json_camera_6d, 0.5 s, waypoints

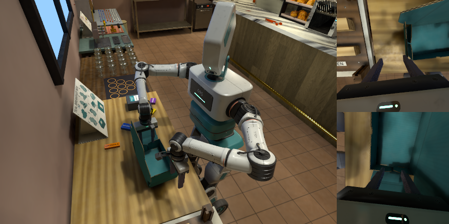R -130 184 1225, -1 77 63, -92 24 -31, 61. L 39 319 958, -1 78 63, -40 -58 71, 74. Base. Camera 1008, 0 -77 -64
{"right": {"position": [-0.130, 0.184, 1.225], "rotation": [0.395, 0.586, -0.707, -0.919, 0.243, -0.312], "gripper": 0.061}, "left": {"position": [0.039, 0.319, 0.958], "rotation": [-0.914, 0.252, -0.317, -0.405, -0.579, 0.708], "gripper": 0.074}, "base": [0.000, 0.000, 0.000]}

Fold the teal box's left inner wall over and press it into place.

{"right": {"position": [-0.130, 0.189, 1.231], "rotation": [0.398, 0.587, -0.705, -0.918, 0.250, -0.309], "gripper": 0.061}, "left": {"position": [0.012, 0.282, 1.002], "rotation": [-0.914, 0.254, -0.315, -0.405, -0.582, 0.706], "gripper": 0.074}, "base": [0.000, 0.000, 0.000]}
